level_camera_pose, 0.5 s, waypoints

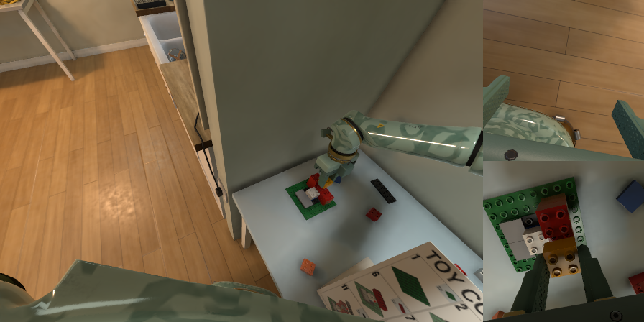R 276 530 309, 5 99 -10, 91 0 42, 31. L -331 850 -146, -33 93 -15, -40 0 92, 110. Base. Camera 1363, 0 81 59, 100 0 0
R569632327505599490591500542031 L417713214467593485460500592110 B500500500

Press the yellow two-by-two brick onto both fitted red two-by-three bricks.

R569637327505599490591500542023
